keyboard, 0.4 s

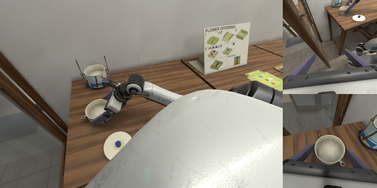R -204 459 343, -70 70 9, 12 0 99, 128. L -384 383 -243, -7 71 70, 100 0 9, 128. Base. Head -50 45. Camera 1298, 0 71 70, 100 0 0

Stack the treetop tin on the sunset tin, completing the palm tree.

R> a4 f8
